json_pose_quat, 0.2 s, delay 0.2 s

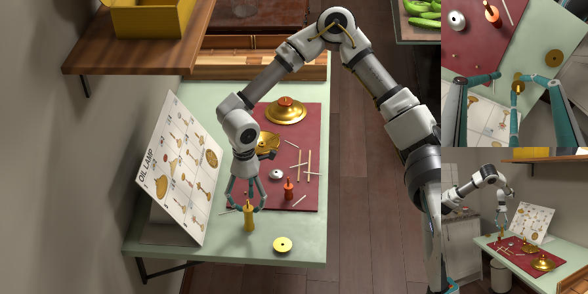R 513 -266 901, 0 -1 -100, 11 99 -1, 43, tips 0 -41 200, 19 9 201, -20 9 200. Base. Camera 384 891 2134, 12 -75 -65, -99 -8 -10
{"arm": {"position": [0.513, -0.266, 0.901], "rotation": [0.002, 0.056, 0.998, -0.003], "gripper": 0.043, "thumb": [0.000, -0.041, 0.200], "index": [0.019, 0.009, 0.201], "middle": [-0.020, 0.009, 0.200]}, "base": [0.000, 0.000, 0.000]}

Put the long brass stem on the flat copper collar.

{"arm": {"position": [0.513, -0.258, 0.899], "rotation": [0.001, 0.056, 0.998, -0.001], "gripper": 0.028, "thumb": [0.000, -0.042, 0.200], "index": [0.000, 0.007, 0.196], "middle": [-0.002, 0.007, 0.195]}}
